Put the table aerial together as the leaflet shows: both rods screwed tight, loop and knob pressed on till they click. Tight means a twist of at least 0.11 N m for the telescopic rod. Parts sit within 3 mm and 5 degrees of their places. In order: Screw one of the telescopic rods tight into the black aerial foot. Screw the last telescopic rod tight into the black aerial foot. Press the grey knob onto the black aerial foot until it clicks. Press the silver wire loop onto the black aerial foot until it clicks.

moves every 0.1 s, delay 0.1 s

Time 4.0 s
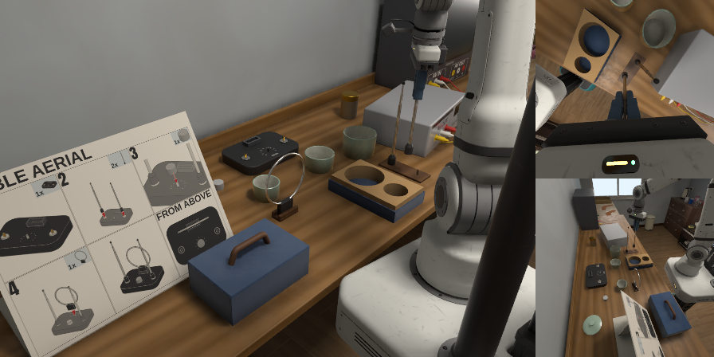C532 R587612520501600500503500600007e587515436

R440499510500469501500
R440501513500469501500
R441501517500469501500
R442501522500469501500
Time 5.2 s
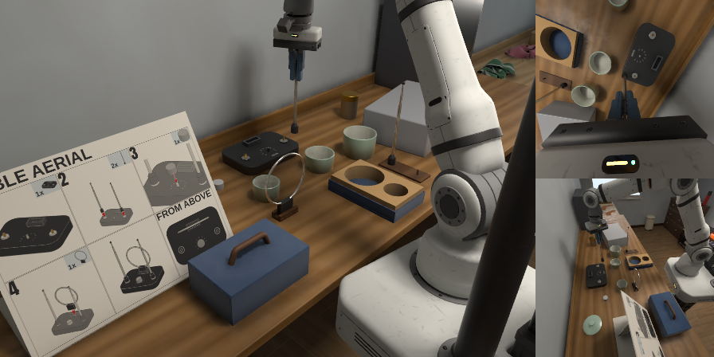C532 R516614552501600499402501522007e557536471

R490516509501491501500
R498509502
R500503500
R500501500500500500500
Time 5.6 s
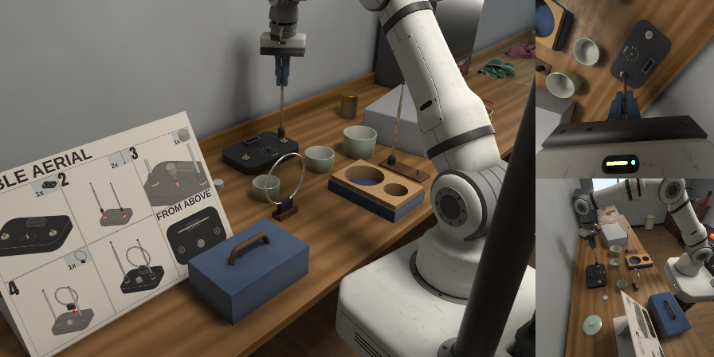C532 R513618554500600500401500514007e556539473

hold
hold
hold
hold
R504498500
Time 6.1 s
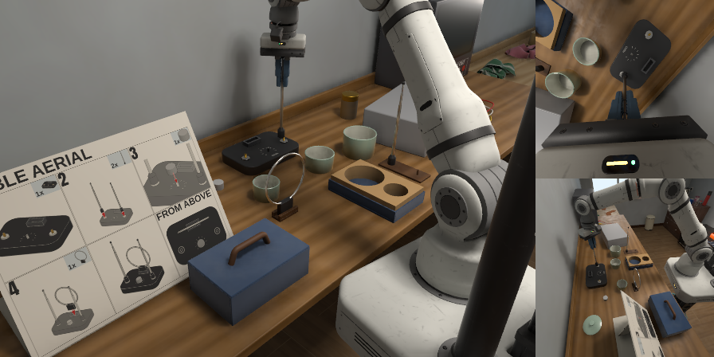C532 R513618554500600500401500514007e556539473

R508497500
R507497500
hold
hold
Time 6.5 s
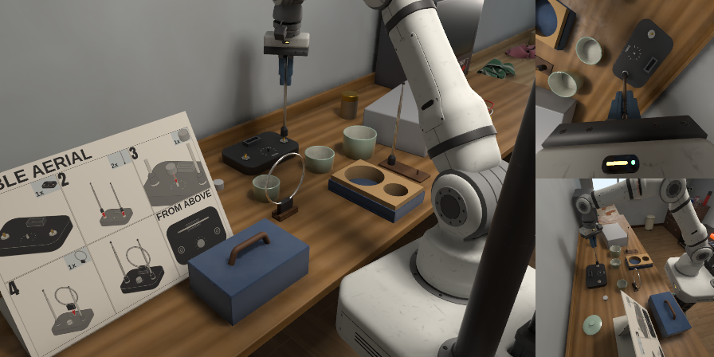C532 R516617554500600500401500514007e557538473

hold
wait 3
R500500501
R500501501
R500502501
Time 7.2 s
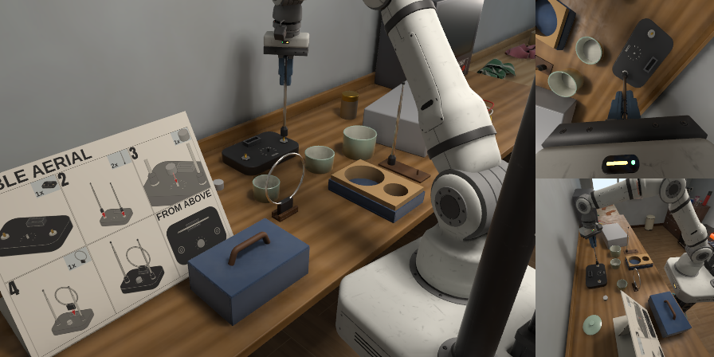C532 R515618555500600500401500514007e557539473

R500502500
R500502500
R500503500
R500504500
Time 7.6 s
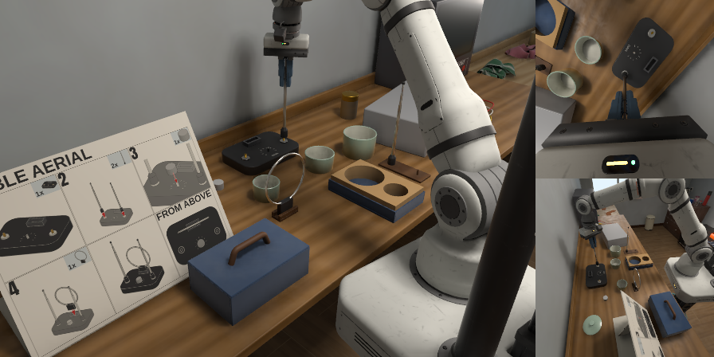C532 R515619555500600500401500514007e556539473

R500504499
R500504499
R500504500
R500504500
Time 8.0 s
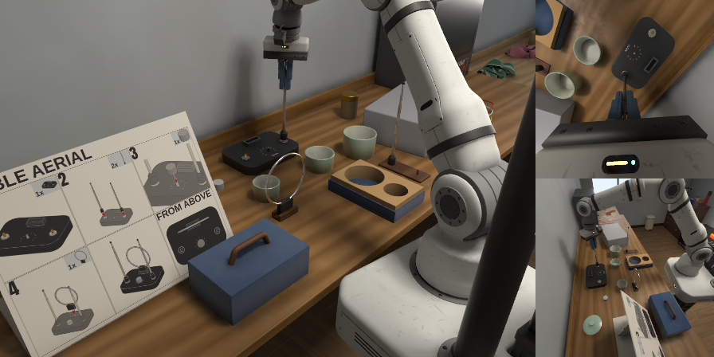C532 R515621555500600500401500514007e556539474

R500504500
R501504499
hold
hold
R500503500500523500500
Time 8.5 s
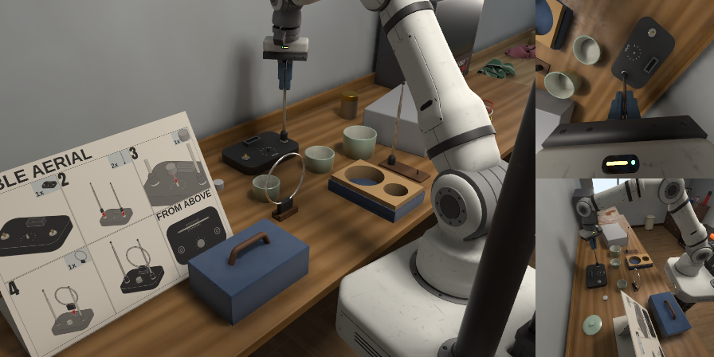C532 R515621555500600500401500514007e556539474

R500501501500547500500
R500501501500557500500
R500501501500558500500
R500501501500558500500
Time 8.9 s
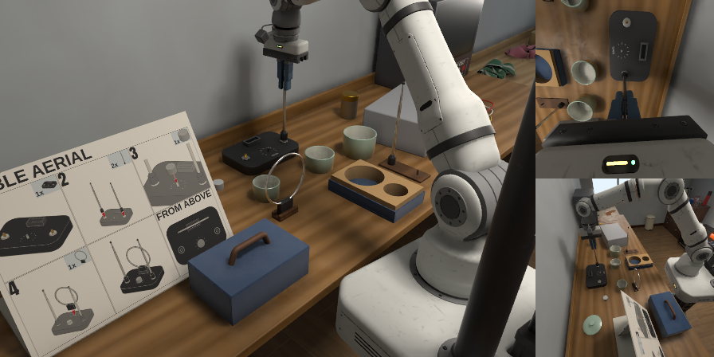C532 R515621555500600500437500578007e556540474

R500501501500558501500
R500501501500558501500
R500501501500558501500
R500501501500558501500
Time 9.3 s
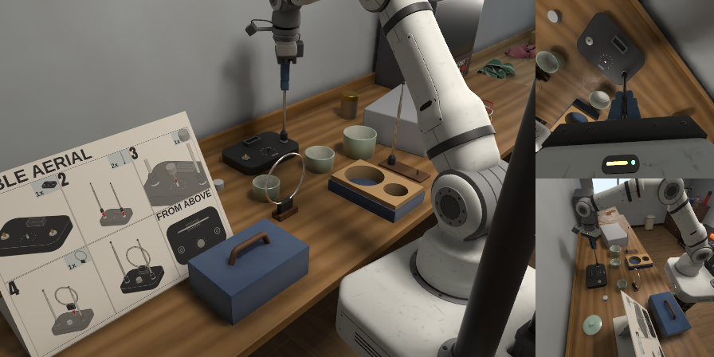C532 R515621555500600500527500596007e556540474

R500501501501558501500
R501501501501558500500
R501501501500558500500
R501501501500558501500
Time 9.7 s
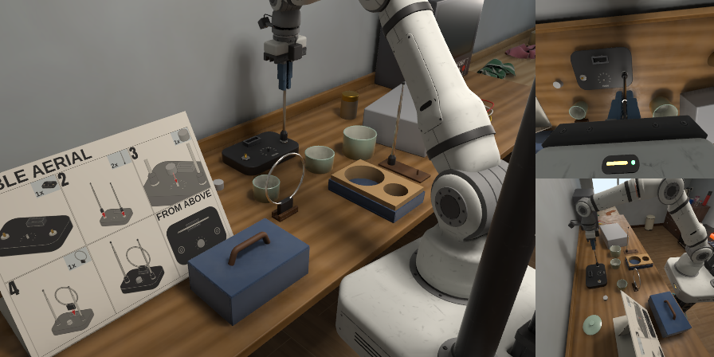C532 R515621555500600500590500543007e556540474

R501501501501558500500
R501501501500558500500
R501501501500557500500
R501501500501557500500
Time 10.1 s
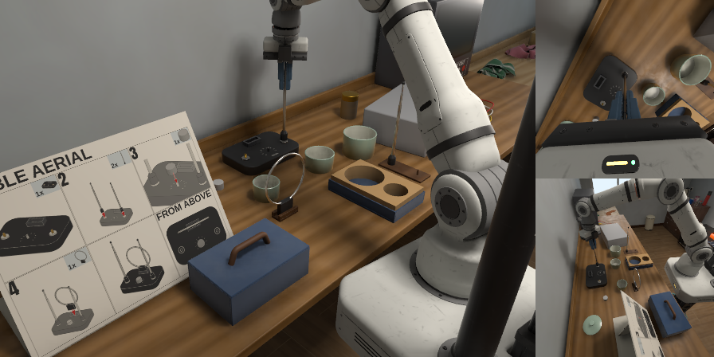C532 R515621555500600500596500471007e556540474

R501501500500558500500
R501501500500558501500
R501501500500557501500
R501501500500557500500
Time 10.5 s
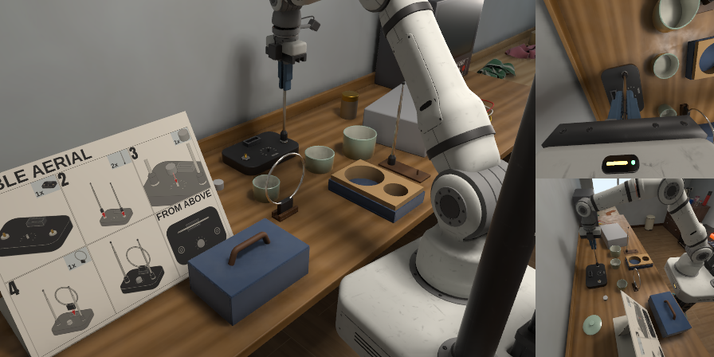C532 R515621555500600500532500405007e556540474

R501501500500558500500
R501501500500558500500
R500501500500557501500
R500501500500557501500
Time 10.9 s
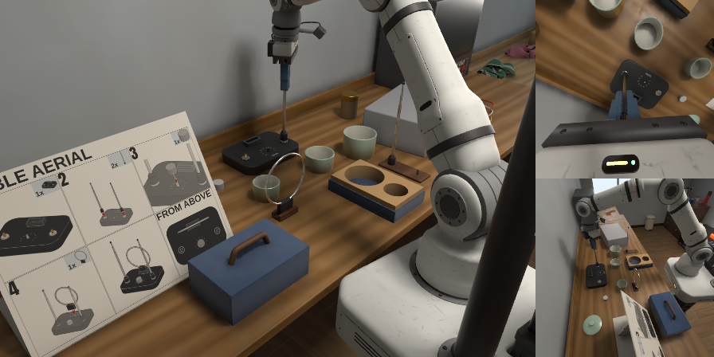C532 R515621555500600500450500413007e556540474

R500501500500554500500
R500501500500534500500
R501501500501513500500
hold
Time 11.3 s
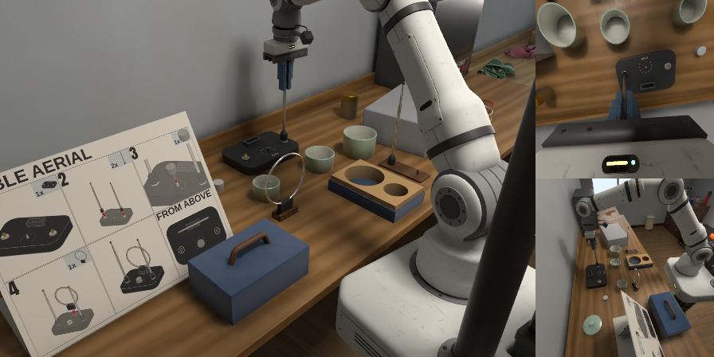C532 R515621555500600500420500441007e556540474

hold
R500501500500499500514
hold
hold
hold
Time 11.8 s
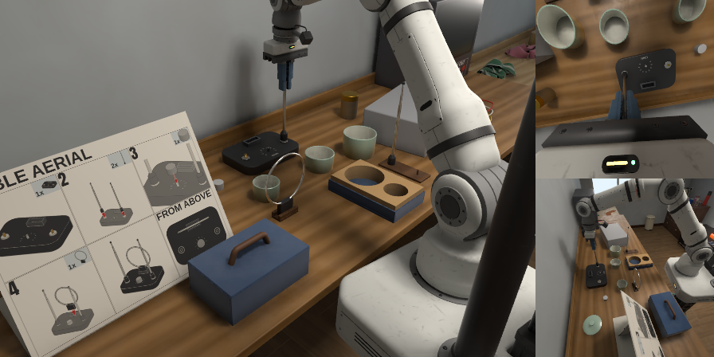C532 R515621555500600500420500441016e556540474

hold
hold
R501499500500496500500
R500500500500477500500
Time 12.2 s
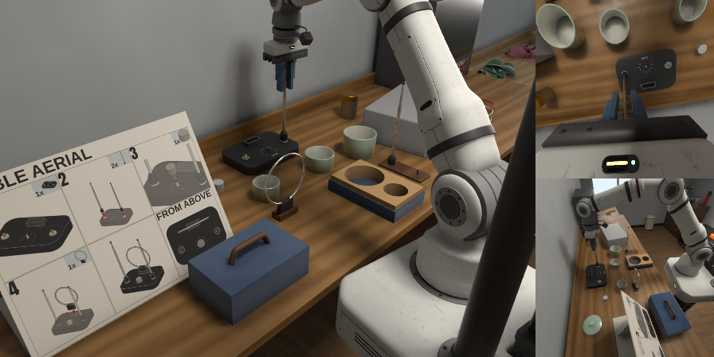C532 R515621555500600500421500439021e556540474

R500500500500455500500
R500500500500444500500
R500499500500443500500
R500500500500443500500
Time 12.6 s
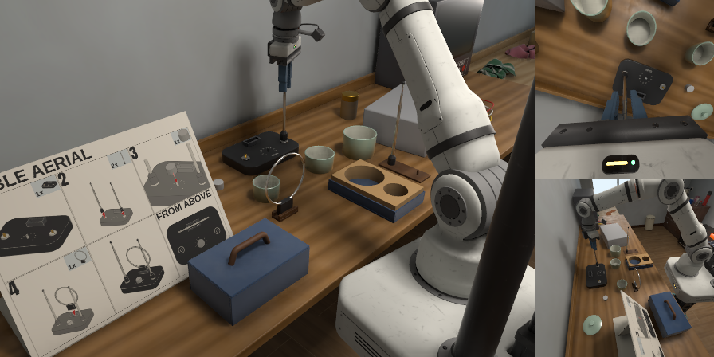C532 R515621555500600500482500402021e556540474

R500500500500442500500
R500500500501442500500
R501499500501442500500
R501499499500442499500
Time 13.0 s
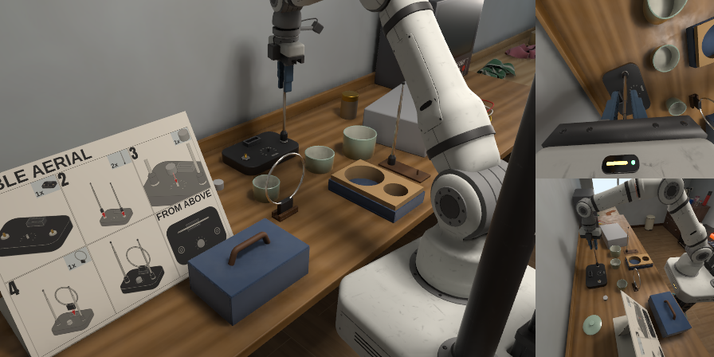C532 R515621555500600501563501422021e556539474

R500500500500442499500
R499501500500443499500
R500500500500443500500
R501499499500442500500
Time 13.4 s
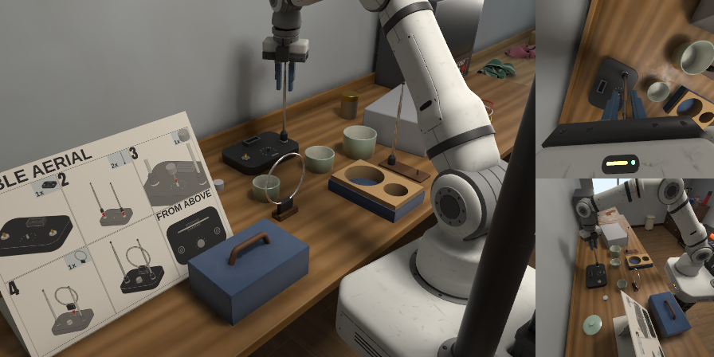C532 R515621555500600500600500506021e556540474

R501499500500442500500
R500500500500442499500
R500500500500443499500
R500500500500443500500
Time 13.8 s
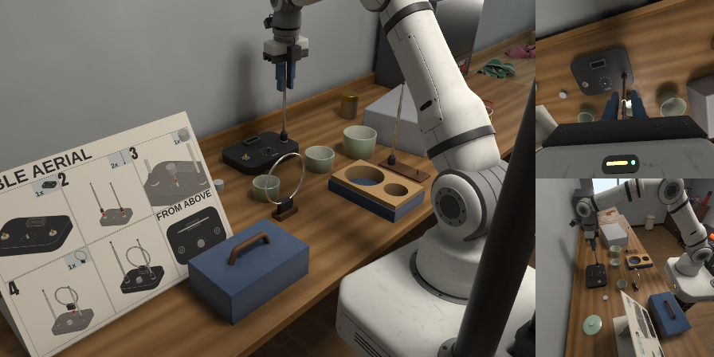C532 R515621555500600500569500572021e556540474

R500499500500442500500
R500500500501442500500
R500500500501442500500
R500500500500442499500
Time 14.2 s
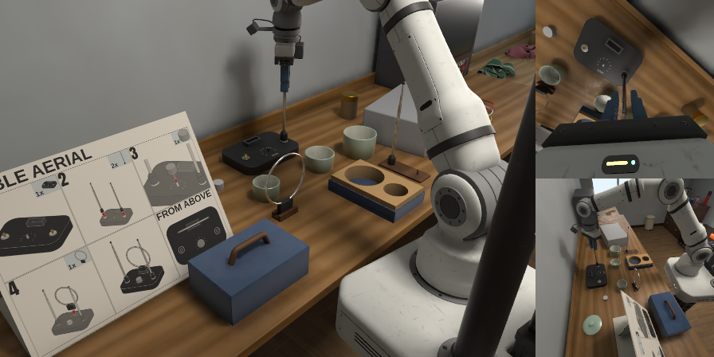C532 R515621555500600500481500598021e556540474

R500499500500443499500
R500500500500443500500
R500500500500442500500
R500500500501442500500
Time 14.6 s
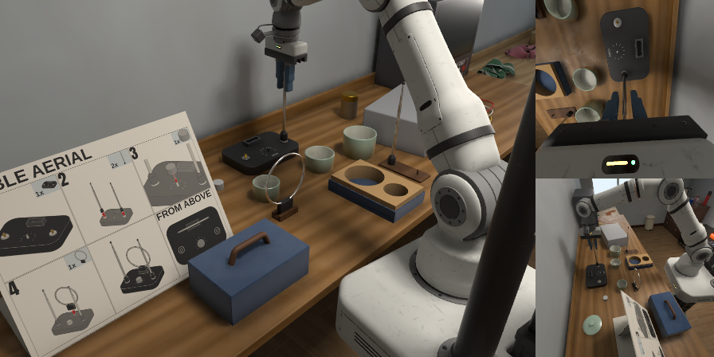C532 R515621555500600500420500559021e556540474

R500500500501442500500
R500499499500442499500
R501499500500446499500
R500500500500466500500
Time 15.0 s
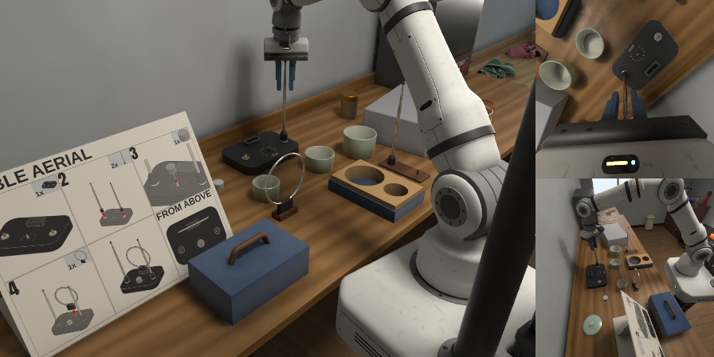C532 R515621555500600500402500480021e556540474

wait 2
R500500500500500500500
hold
R500499500500500500479
hold
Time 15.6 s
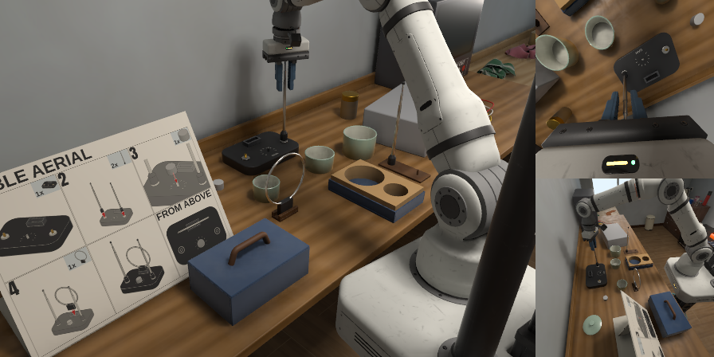C532 R515621555500600500405500470021e556540474

hold
hold
hold
R501500500
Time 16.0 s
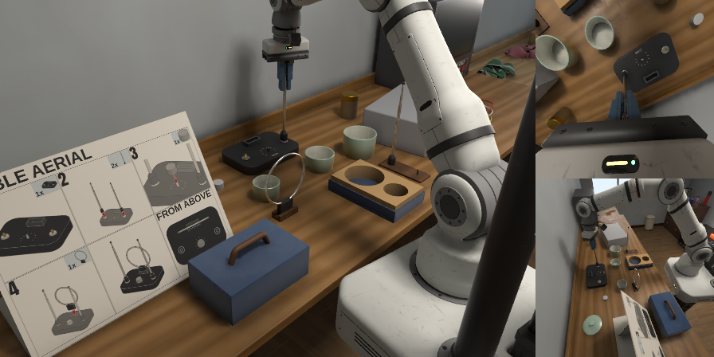C532 R515621555500600500405500470007e556540474

R501500500500504500500
R501500500500524500500
R501500500500545500500
R501500500500555500500
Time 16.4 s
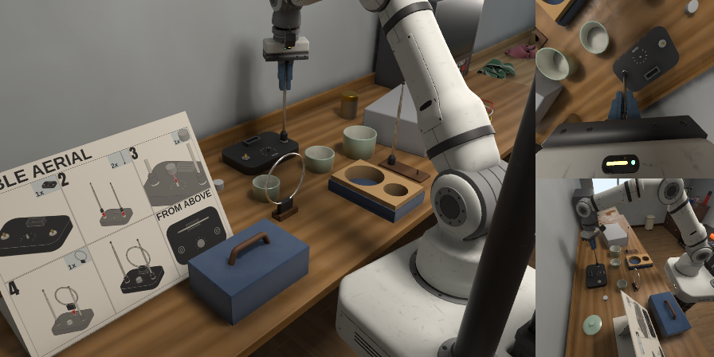C532 R515621555500600500401500513007e556540474

R501500500500557500500
R501500499500558501500
R501500499500558501500
R501500499500558501500
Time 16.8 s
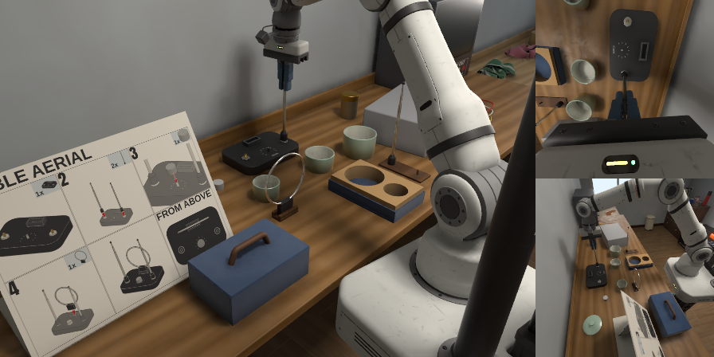C532 R515621555500600500436500577007e556539474

R501500499499558501500
R501500499499558501500
R501500499500557501500
R501500499500557501500
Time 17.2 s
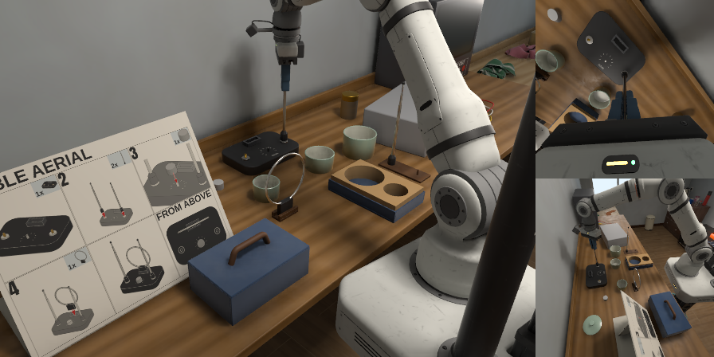C532 R515621555500600500515500599007e556539474

R500501499500558501500
R500501499500558501500
R500501499500558500500
R500501499500558500500
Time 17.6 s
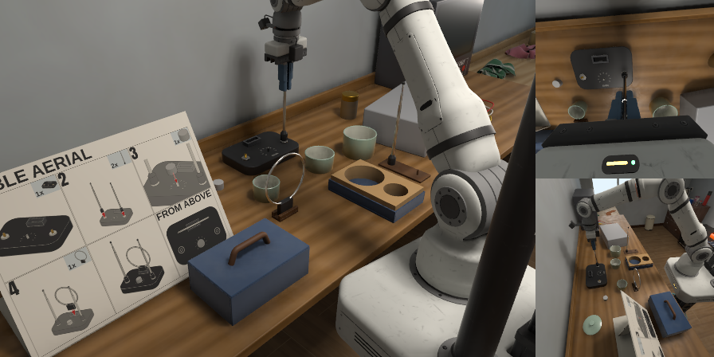C532 R515621555500600500590500544007e556539474

R500501499500558501500
R500501499500557501500
R500501499500557501500
R500501499500558501500
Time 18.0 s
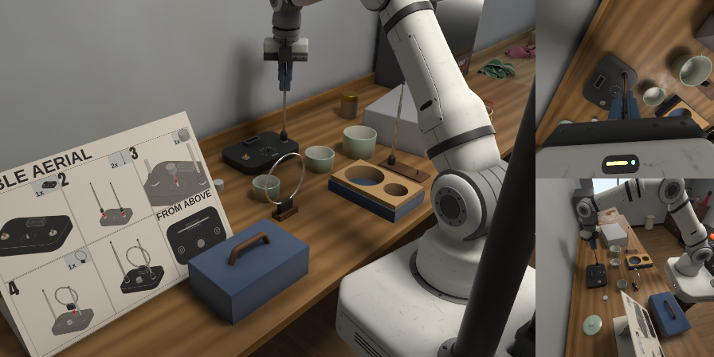C532 R515621555500600500596500472007e556539474

R500501499500558501500
R500501500500558501500
R500501500499558501500
R500501500500558501500
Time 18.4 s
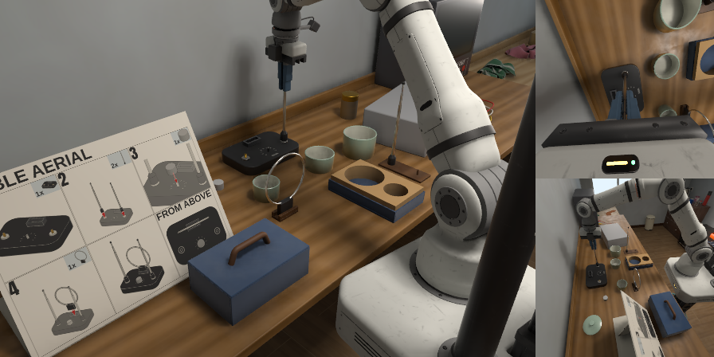C532 R515621555500600500542500409007e556540474

R500501500500557501500
R500501500500557501500
R500501500500558501500
R500501500500558501500
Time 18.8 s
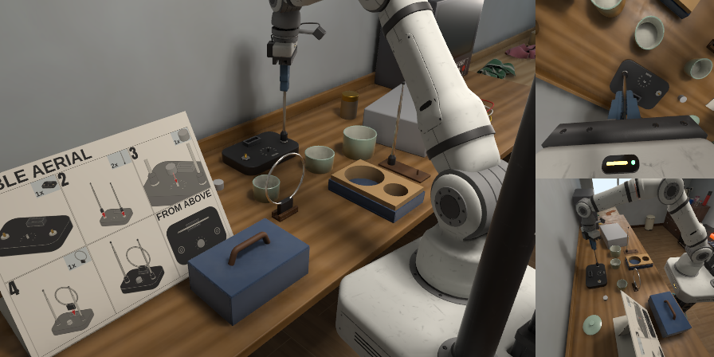C532 R515621555500600500460500408007e556540474

R501501500500554501500
R500501500500534500500
R500501500500513500500
hold
